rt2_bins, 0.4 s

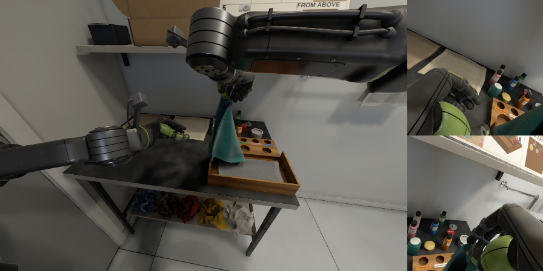R 513 1 304, 45 4 -89, 77 -53 36, 0, tips 16 45 121, 20 61 127, 4 57 125, -12 51 122, -27 53 109. L 473 134 187, 45 -74 -50, -86 -52 -1, 29, tips 15 -25 124, 21 -69 126, 4 -69 125, -12 -70 121, -28 -72 109. Base. Head 8 35. Camera 108 14 444, 81 11 -58, 14 -99 0

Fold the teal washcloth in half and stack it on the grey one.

0 128 128 128 128 128 128 255 128 128 128 128 128 128 128 128 128 128 128 128 128 128 128 131 98 127 115 120 166 176 128 128 128 128 128 128 128 128 128 128 128 128 128 128 128 128 128 128 128 128
